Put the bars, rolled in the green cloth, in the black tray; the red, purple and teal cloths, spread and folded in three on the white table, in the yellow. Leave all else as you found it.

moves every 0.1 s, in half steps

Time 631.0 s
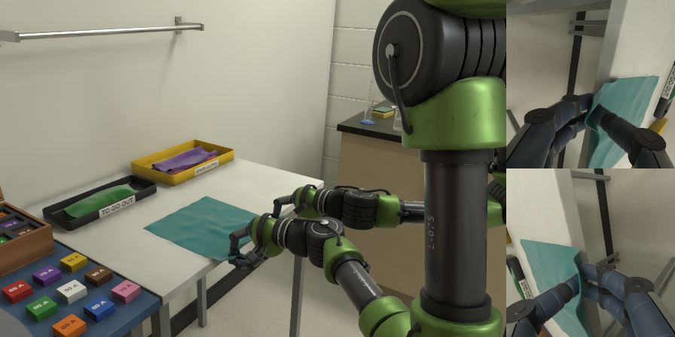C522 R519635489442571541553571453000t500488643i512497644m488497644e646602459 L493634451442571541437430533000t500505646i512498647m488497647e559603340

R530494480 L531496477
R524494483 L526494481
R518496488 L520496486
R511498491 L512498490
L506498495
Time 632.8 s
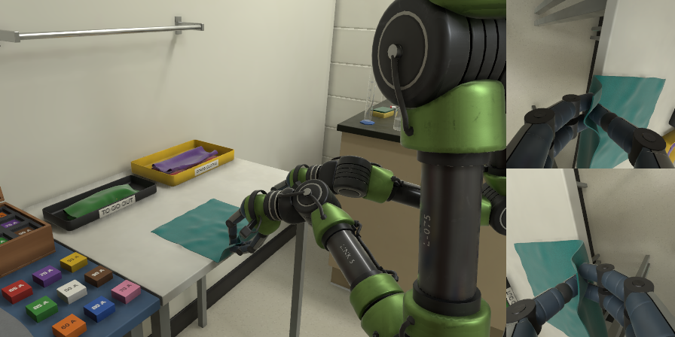C522 R518626490457585530564552444000t500488643i512497644m488496644e640604457 L492626452457585530425448541000t500505646i512498647m488497647e558605347

R468478524479498471500 L466478525479500471500
R468486524480498472500 L466486525480500472500
R466490525482500471500 L466490525480500472500i500525485
R465492526482500471500 L465492526480500472500
R463494528480500470500 L465494526479500471500
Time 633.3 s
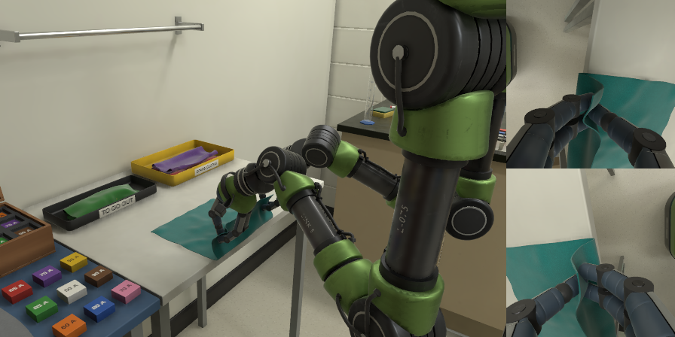C522 R511624495477596517573528438000t500488643i512496644m488496644e618607458 L485624458477596516417472547000t500505646i512498647m488497647e551607368

R465496526480500472500 L463496525480502472500
R466496525481500474500 L465496523481500474500
R468502524483500476500 L465502523483500476500
R468508524483500476500 L468508524483500476500
R469514525484500477500 L469514523484500477500
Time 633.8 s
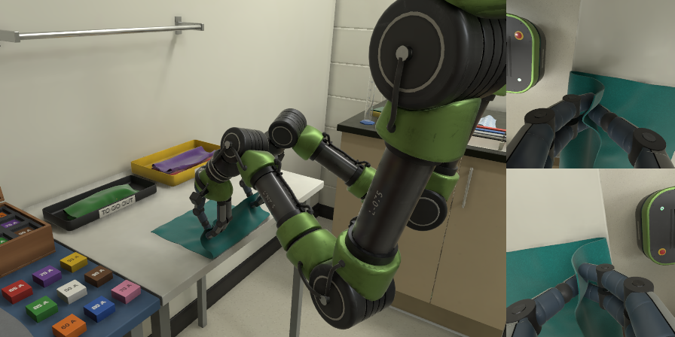C522 R503625501496600502577504436000t500488643i512496644m488496644e596605464 L477625463496600502414496550000t500505646i512498647m488497647e540605386

R471518524485500479500 L471518521485500479500
R474522522488500482500 L472522520488500482500
R478522518489502483500 L476522517489500483500
R481522515490500485500 L479522515490500485500
R483522514491500486500 L482522512493500488500
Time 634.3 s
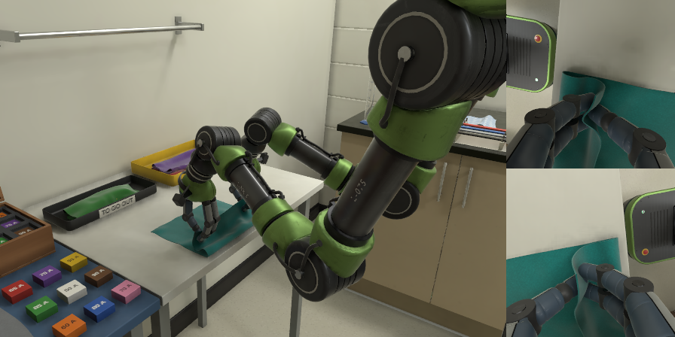C522 R498630505510599493576488436000t500488643i512496644m488496644e583601470 L472630468510599493414513550000t500505646i512498647m488497647e531601396

R486520511492500491500 L485520510492500491500
R489514509495500494500 L491516508495500494500
R495508504 L495508504
hold
hold
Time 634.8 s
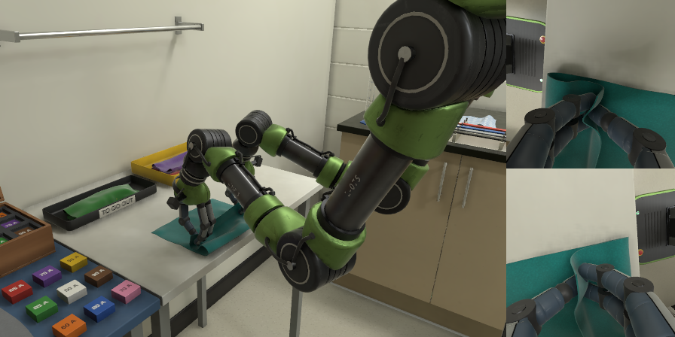C522 R496633506514598490576483437000t500488643i512496644m488496644e579600472 L470633469514598490415517549000t500505646i512498647m488497647e527599400

hold
R500500500
Rt500520490i500487492m500487492 L497500500t500474483i500520488m500521488
R498500504t500510497i500502498m500501498 L496500501t500491493i500504495m500505495
R497500505t500500502i500514502m500514502 L494500502t500500499i500497499m500498499
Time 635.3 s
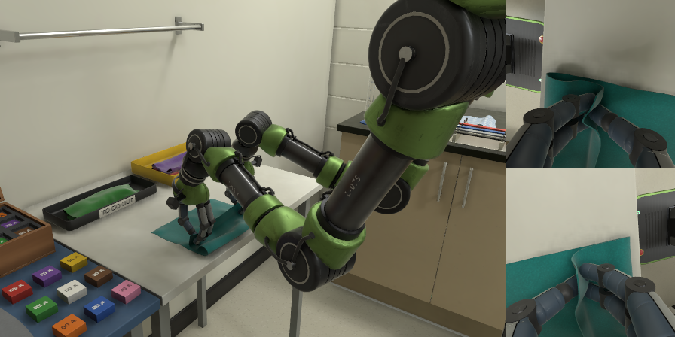C522 R496633507514598490576483437000t500489643i512499644m488499644e579600472 L469633469514599490415517549000t500506645i512497646m488497646e527599400

R495500507t500495502i500519502m500519502 L494500502t500511500i500487500m500487500
R494500505t500494503i500516502m500516502 L493500504t500506501i500492501m500492501
R494500505t500492501i500513501m500513501 L492500506t500515500i500484500m500486500
R491500505i500506501m500506501 L492498506t500504500i500495500m500496500
R489498506t500496500i500504500m500504500 L491498508t500507500i500493500m500494500
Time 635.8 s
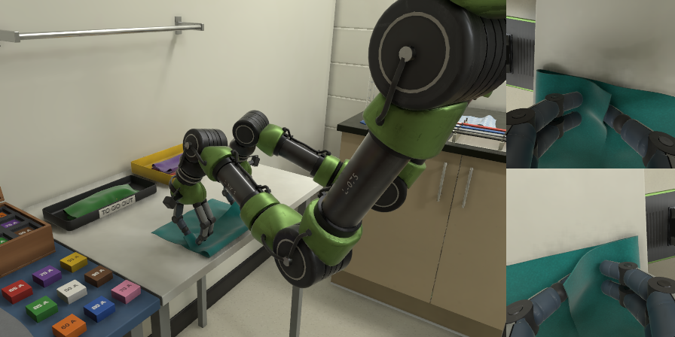C522 R494633508514598490575483437020t500481645i512518646m488518647e578599473 L467633470514599490415517549017t500518645i512483646m488484646e526598401

R488498507t500496500i500503500m500503500 L488498507i500496500m500496500
R488498510 L486498509t500504500
R486498511t500497500i500503500m500503500 L485498510t500503500i500496500m500496500
R486498511 L485498510
R488496510t500497500i500503500m500503500 L488498507t500503500i500497500m500497500
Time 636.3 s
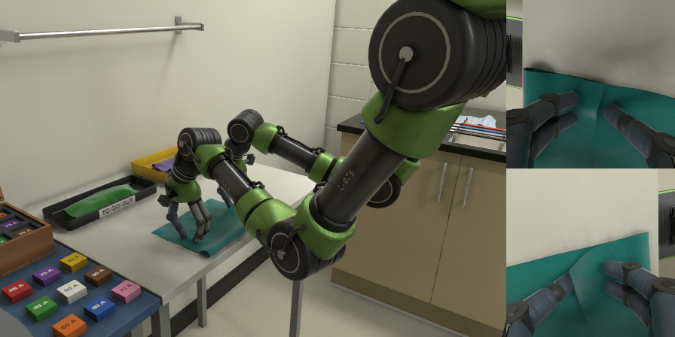C522 R491633511514598490575483437027t500478645i512522646m488522647e574597474 L464633473514598490415517549027t500522645i512478647m488479647e524596403

R491490508503500503500i500502500m500502500 L489492506503500503500
R494484505505500506500t500497500i500503500m500503500 L494484502505500506500t500503500i500497500m500497500
R497476503509500511500i500502500 L497474503508500509500i500498500
R500470500509500514500t500497500i500503500m500503500 L498468501510500512500t500503500i500497500m500497500
R500470500509500514500t500498500i500502500m500502500 L498468501509500514500t500502500
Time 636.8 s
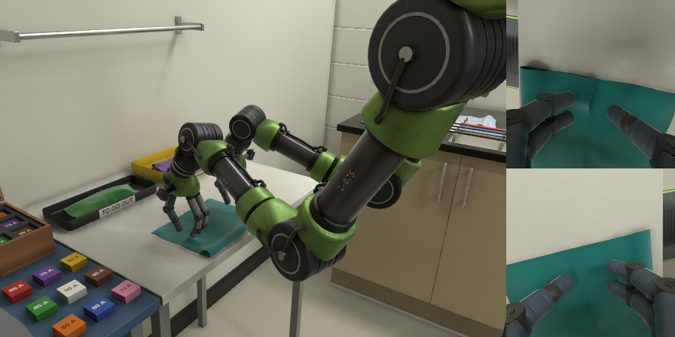C522 R489629512508600494576490436035t500474645i512525646m488525647e575597474 L462629474508600495414510550034t500526646i512475647m488475647e524596403

R500474500506500511500 L500474500506500511500
R500484500505500506500 L502486499505500506500
L502494499
hold
hold
hold
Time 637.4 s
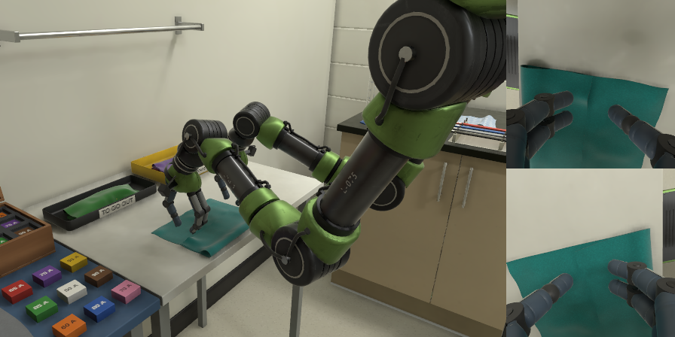C522 R489627512504600497577495436036t500473645i512526646m488526647e576598473 L462626474504600497414505550036t500527646i512474647m488474647e525597402

R508498494501500502500t500496500i500504500m500504500 L509498495t500503500i500497500m500497500
R517498489503500503500 L518498488501500504500t500504500i500496500m500496500
R532500479504500505500t500492500i500508500m500508500 L533500481504500507500t500505500i500495500m500494500
R543502470505500509500t500497500i500503500m500504500 L547502472505500509500m500496500
R553504464507500512500t500492500i500508500m500509500 L557504466508500509500t500505500i500495500m500494500
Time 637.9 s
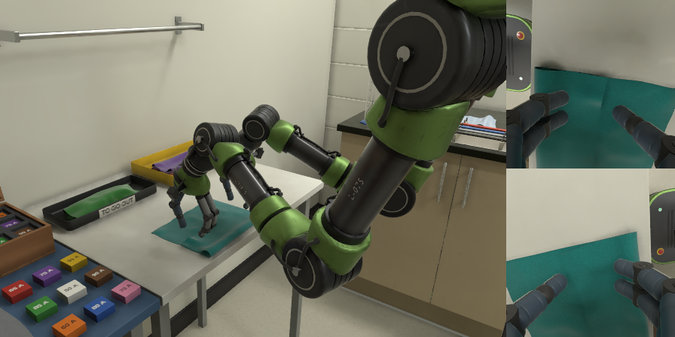C522 R494627509500600500577499436049t500467645i512532647m488532647e582601471 L468627471500600499414501550046t500532646i512469647m488469647e530600397

R558506460509500514500t500496500i500504500m500504500 L564504461510500512500m500496500
R558506460511500514500t500490500i500510500m500510500 L564506461511500514500t500506500i500494500m500494500
R555508463511500514500t500497500i500504500m500503500 L561508463510500515500t500504500i500496500m500497500
R547510469510500515500t500490500i500510500m500510500 L550510469510500515500t500506500i500493500m500494500
R537510475511500517500t500497500i500504500m500503500 L539510476511500517500t500504500i500496500m500496500
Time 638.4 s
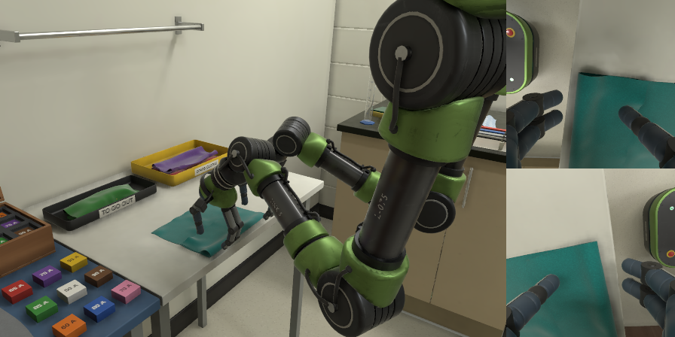C522 R505629501489599507576513436069t500456646i512542647m488542647e600606463 L480628463489599507414487550060t500539646i512462647m488462647e542606383

R524514483512500518500t500494500i500506500m500506500 L527512483512500518500i500497500
R517518489514500520500 L518516488514500520500
R512524493514500520500t500498500i500502500m500502500 L514522491514500520500
R511528494515500521500 L509526492515500521500t500499500i500501500
R508528494515500521500 L508528494515500521500
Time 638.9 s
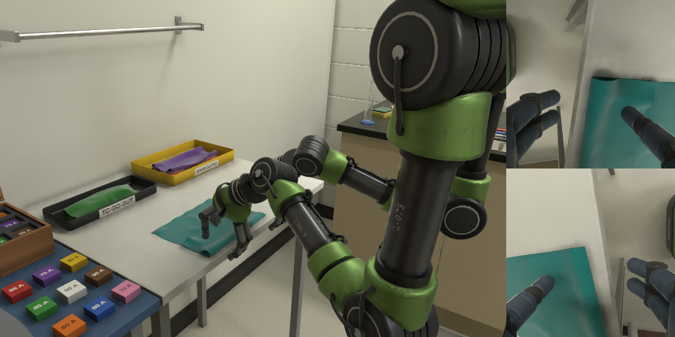C522 R508633499475595518573531438076t500453646i512546647m488546647e615607459 L483633461475595517417469547063t500541646i512460647m488460647e550607370

R506528495514500520500 L506528495515500519500
R505526496511500517500 L505526496513500515500
R503526497509500514500t500501500i500499500 L503524497510500512500m500501500
R502522499509500511500 L502522499507500512500
R503522497508500509500 L503520497506500511500
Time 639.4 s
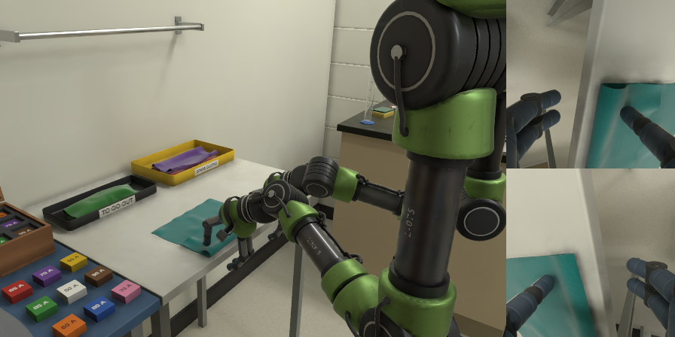C522 R508639499465590525568543441075t500454646i512545647m488546647e624607457 L483638461464590525421457544062t500540646i512461647m488461647e554607362

R503516497506500508500 L503516497506500508500
R503512497t500503500i500497500m500496500 L503510497505500506500
R505506496504500505500t500506500i500496500 L503506497504500505500t500495500i500504500m500504500
R506504498504500507500t500503500i500497500m500497500 L505504496505500506500t500496500i500503500m500503500
R507504496505500509500 L505504496505500506500t500493499i500505499m500505499
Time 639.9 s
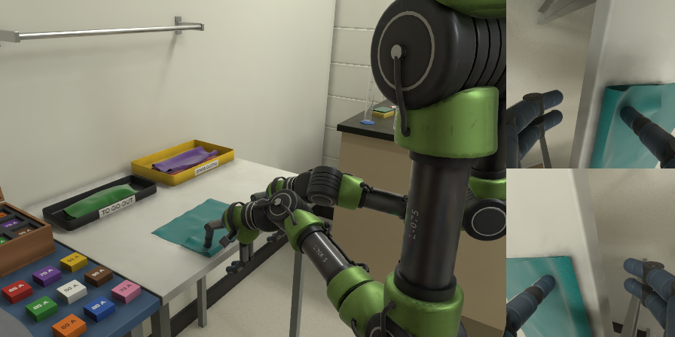C522 R509640499459587528566549443071t500454645i512542647m488543647e627606456 L484640461460587529424451542059t500540646i512463647m488463647e555607359

R509504495506500508500t500512499i500492499m500492499 L506504495505500509500t500483497i500511498m500511498
R509502495505500506500t500503500i500497500m500497500 L506502495505500509500t500495500i500504500m500504500
R509500495505500506500t500503500i500495500m500495500 L508502494504500507500t500497500i500502500m500502500
R509500495505500506500t500502500i500499500m500499500 L508504494505500506500t500489498i500508499m500508499
R509500495506500508500t500510499i500493499m500493499 L506502495505500506500t500496500i500502500m500503500
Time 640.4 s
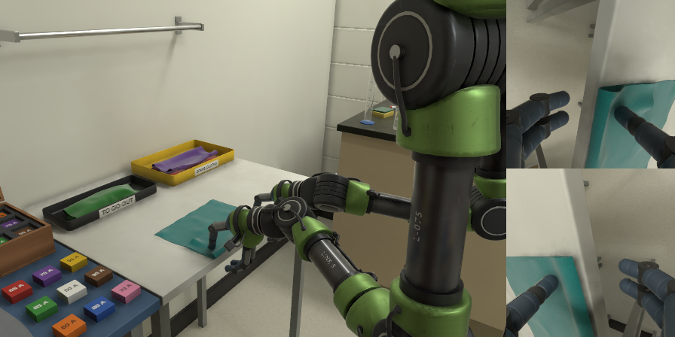C522 R510641498455583532563555445062t500458645i512537646m488537647e631606456 L485639460454583532427444540042t500531644i512472645m488472646e556606356

R509498495505500509500t500503500i500497500m500497500 L506502495506500508500t500486497i500509498m500510498
R508498494505500509500t500510500i500495500m500495500 L506504492506500508500t500501501i500498501m500499501
R506498495505500509500t500510501i500496501m500496501 L505502493506500508500t500493499i500505500m500505500
R507498496506500508500t500512500i500496500m500495500 L505502493505500506500t500503502i500500502m500500502
R509498495506500508500t500505500i500496500m500495500 L505500493504500507500t500496500i500502500m500502500
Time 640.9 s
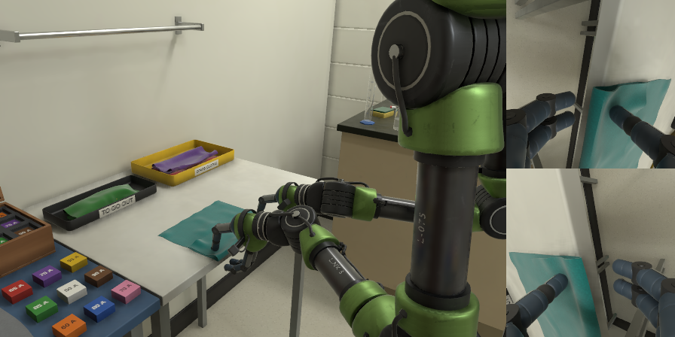C522 R512640497449578536559562448045t500468646i512530646m488530647e635605456 L486639459450578536431438538035t500529645i512476646m488477646e557606352

R509498495506500508500t500499500i500495500m500495500 L506500495505500509500t500486497i500509498m500509498
R509498495505500509500m500495500 L506498495506500508500t500496500i500503500m500502500
R509498495505500509500i500492500m500495500 L506498495506500508500t500502501i500503501m500503501
R508496494505500509500i500495500m500495500 L506500495506500508500t500498501i500500501m500500501
R506494495506500508500i500495500m500495500 L506498495505500509500t500487496i500508497m500509497
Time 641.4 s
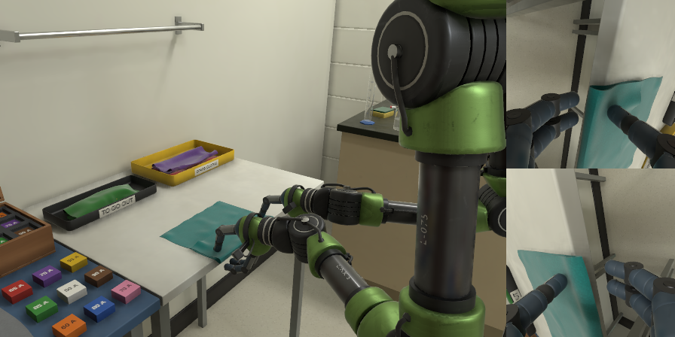C522 R513639496444574539555567451039t500467646i512523646m488523647e639604456 L487639458445573539435432535027t500525645i512480646m488481646e558605349

R505496496i500496500m500495500 Lt500495500i500501500m500501500
R503498497503500503500t500508498i500495499m500495499 Lt500497500i500502500m500502500
Rt500519495i500488496m500489496 Lt500494498i500505499m500505499
Rt500507500i500499500m500499500 Lt500487495i500510497m500510497
Rt500501501i500500501m500499501 Lt500489496i500508498m500508498
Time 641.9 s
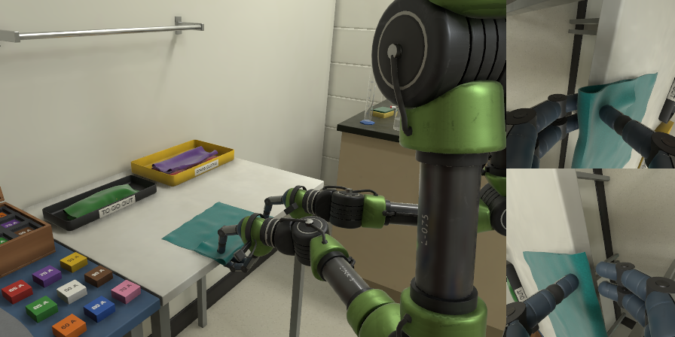C522 R514639496443572540554569452020t500478644i512515645m488516645e640604456 L487638458443572540437431535009t500516643i512489644m488490644e558605348

Rt500507499i500493499m500493499 Lt500494499i500503500m500503500
Rt500519492i500484494m500483494
Rt500519492i500484494 Lt500500501i500498501m500498501
Rt500516494i500488496m500488496 Lt500499501i500499501m500499501
Rt500509498i500492498m500495499 Lt500500501
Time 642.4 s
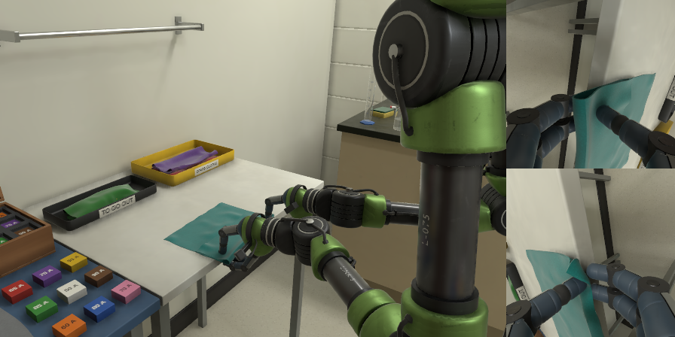C522 R514638496443571540553570452000t500488640i512505642m488504642e640603456 L487638458443572540437430534007t500514643i512489645m488490645e558605348

Rt500504500i500497500m500498500 Lt500501501i500498501m500498501
Rt500503500i500498500m500499500 Li500499501m500499501
R501506502500500500500t500500501i500500501m500500501 L497504500500498500500t500500501
R500504503501500502500 L496502501501498502500i500501500m500501500
R500500503t500507498i500495498m500495498 L496498501t500492497i500507497m500507497
R498494504t500516493i500488494m500488494 L496494501501500502500t500483492i500514494m500514494
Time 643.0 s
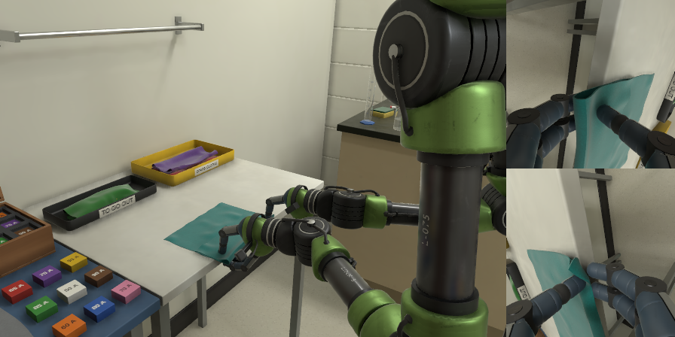C522 R514638496442571540553571452000t500487642i512505644m488505644e641603456 L487638458442571540437430534007t500514644i512490645m488491645e558605348

R498490504t500521489i500483491m500483491 L496490501t500475486i500520490m500520490
R498488504t500521489i500483491m500483491 L496488498t500479488i500516492
Rm500483491 Lt500480489
R501494502 L499492498i500515493m500515492
Rt500520489m500483491
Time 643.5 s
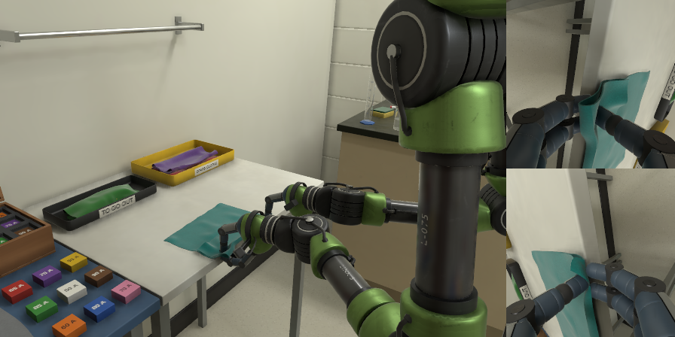C522 R513636497442571540553570452000t500490641i512504644m488504644e640603456 L487636458442571541437430534000t500508641i512495643m488496643e558605348

R503498500i500482491
hold
Lt500480489m500516492
Rt500521489m500483491 Li500516492
Ri500482490
hold
Rm500483491
hold
R505498496 L502498496
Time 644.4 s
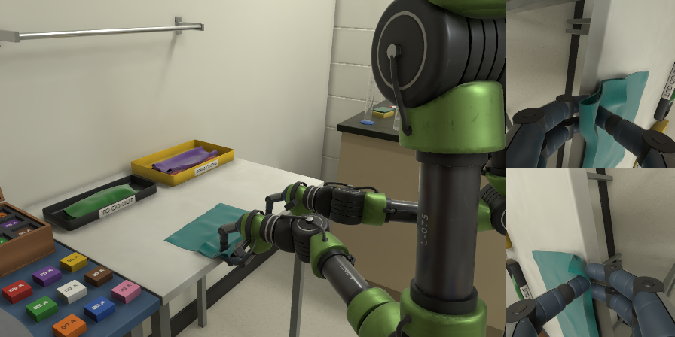C522 R513636497442571540553570452000t500491641i512503644m488502644e641603456 L487636458442571541437430534000t500507641i512495643m488496643e558605348

R511498494i500482490 L506498492
R518496488 L514496489
R527494483 L520494484
R533492478 L525492480
R539492476 L528490477
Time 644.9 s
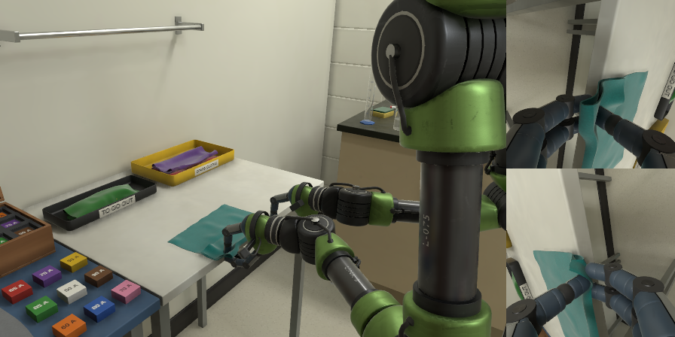C522 R517635494442571540553570452000t500491641i512503644m488502644e645602457 L489635456442571541437430534000t500507641i512495643m488496643e558604345

R538492474 L528490477
R538492477 L526492478
R532494479 L522494482
R524496485 L517496486
R516498492
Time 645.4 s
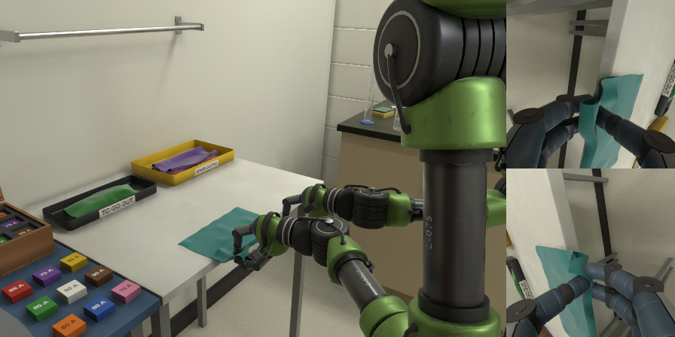C522 R524634489442571540553570452000t500491641i512503644m488502644e652599460 L495634452442571541438429534000t500507641i512495643m488496643e558603340

L503498495
L500498497
L500498497
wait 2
R500494503499502498500 L497494500497500497500
R494488505495502494500 L494488502496500493500
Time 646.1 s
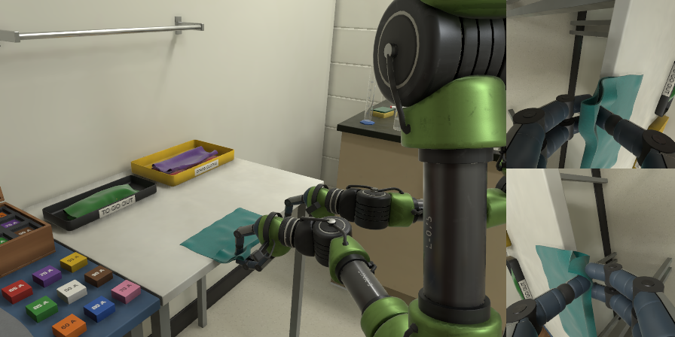C522 R525634488442571540553570452000t500491641i512503644m488502644e652599460 L495634451442571540437430534000t500507641i512495643m488496643e558602339

R488476510491502486500 L487480506491498486500
R481468515485500479500 L482472510486498480500
R475462520481500474500 L477466513481498474500
R472462523479500471500 L474466516479500471500
R469468523480500470500 L473472517479502471500
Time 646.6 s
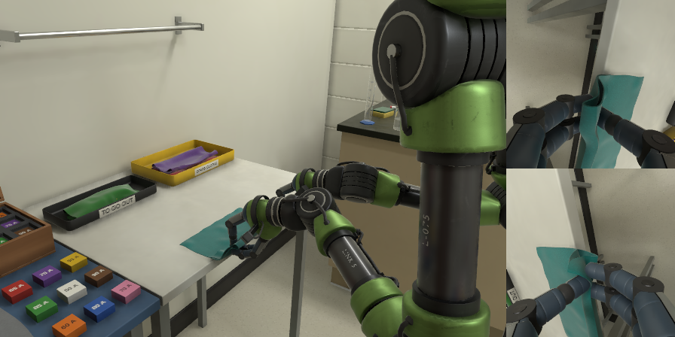C522 R521628491454583533562556445000t500491641i512503644m488502644e643603457 L492629454454583532427444539000t500507641i512495643m488496643e558605348

R469476523480498470500 L471478518479502471500
R468482524480498472500 L471486518479500471500
R465486526479498471500 L470488520479500471500
R462490529479500471500 L468492521479500471500
R460492530480500470500 L465492523479500471500
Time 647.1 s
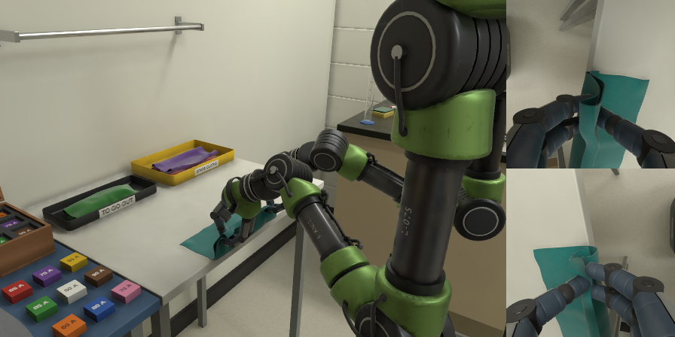C522 R514625496473595518572532439000t500491641i512503644m488502644e621607457 L486626458473595518418468547000t500507641i512495643m488496643e552607366

R460494530482500471500 L465494523482500471500
R462494529480500472500 L467494522482500471500
R463498528481500474500 L467498519481500474500
R463504528483500476500 L468502518483500476500
R465510526484500477500 L470506520484500477500
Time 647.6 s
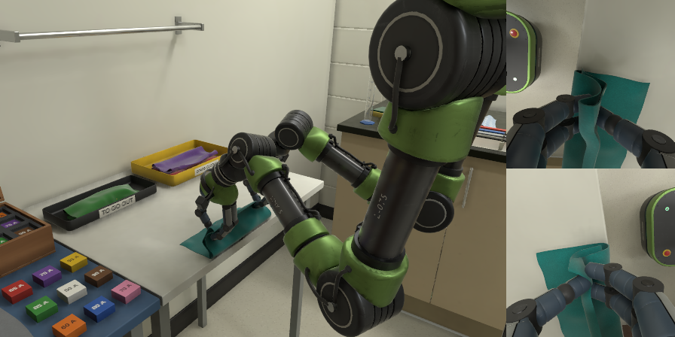C522 R505625502493600505576508436000t500491641i512503644m488502644e598606464 L479626463493600505414492550000t500507641i512495643m488496643e541605384

R466514528484500477500 L471510518484500477500
R467516527486500480500 L473512517486500480500
R471516524488500482500 L474514516488500482500
R474518522490500485500 L477514513490500485500
R475518520491500486500 L478514511490500488500
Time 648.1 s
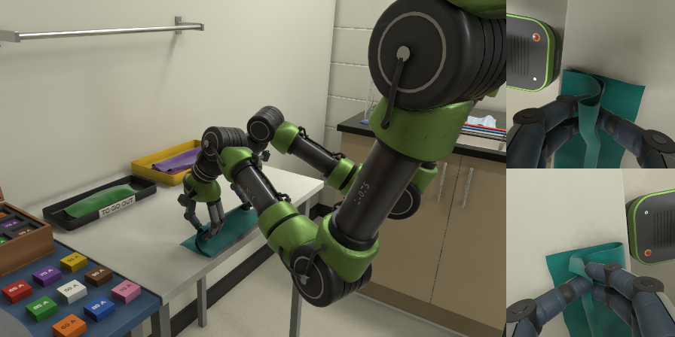C522 R498629507508599494576490436000t500491641i512503644m488502644e583601470 L474629467508599494414510550000t500507641i512495643m488496643e532601395

R480516516492500491500 L482512510491500489500
R483512514494500492500 L485510507494500492500
R490508510 L490506503
hold
hold
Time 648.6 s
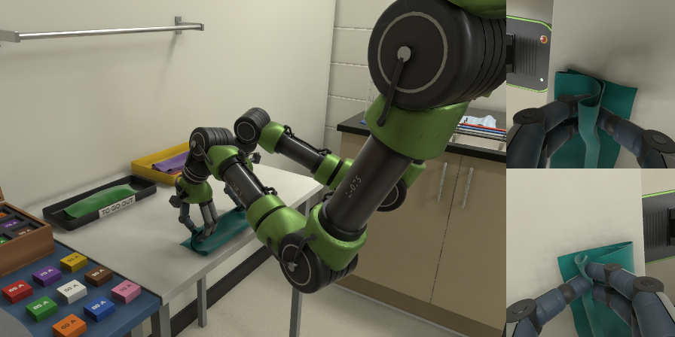C522 R495632509514598490576483437000t500491641i512503644m488502644e578599473 L471632469514599490415517549000t500507641i512495643m488496643e528599399

L500498497
hold
Rt500519490
Rt500516492i500485492m500485492 Lt500482490i500514493m500515493
R501500502t500515493i500486493m500487493 L499500498t500484491i500513494m500514493
Rt500511496i500489495m500490495 Lt500487494i500511496m500511495
R501500502t500509497i500491496m500492496 L499500498t500489495i500509497m500509496
R501500502t500507498i500493497m500494497 L497500497t500491496i500507497m500507497
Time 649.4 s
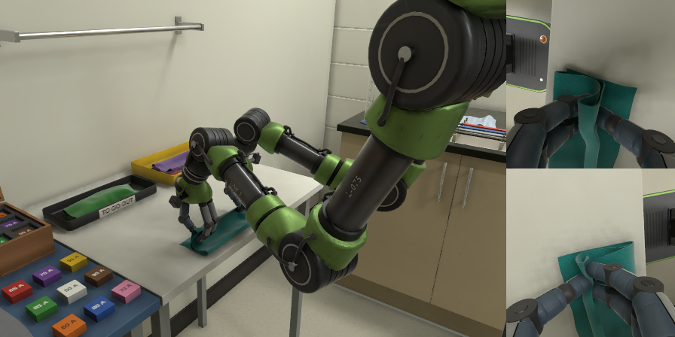C522 R495632509514599490576483437000t500491642i512504645m488503645e578599473 L471632469514599490415517549000t500508642i512495644m488496644e528599399

R503502503t500501501i500501500m500501500 L497502497t500498500i500499500m500499500
Rt500495503i500508501m500509501 Lt500506503i500493502m500492502
Rt500495504i500509502m500509502 L497500500t500507504i500491503m500491503
R500500503t500490503i500513501m500513501 L496500501t500511503i500489502m500488502
R497500503t500496501i500506501m500506501 L495500504t500505501i500495501m500495501
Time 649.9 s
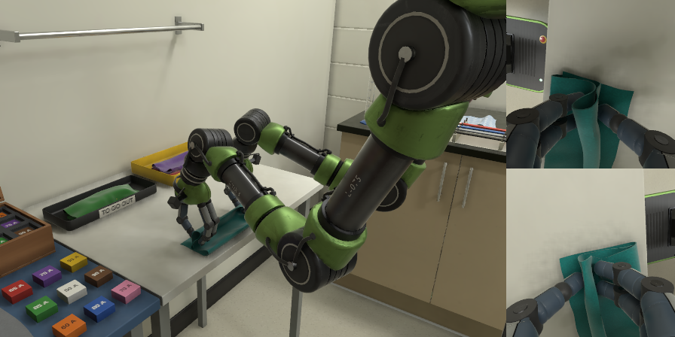C522 R495633510514599490575483437013t500484646i512514646m488514646e578599473 L470633469514599490414517549014t500516646i512485646m488485647e528599399

R495500504t500494500i500507500m500507500 L493500504t500506500i500494500m500494500
R492498506t500498500i500502500m500502500 L491498505t500501500i500498500m500498500
R491498508t500494500i500506500m500505500 L489498506t500505500i500494500m500495500
R489498509t500498500i500502500m500502500 L488498507t500502500i500498500m500498500
R491500508t500494500i500506500m500506500 L488500507t500506500i500494500m500494500
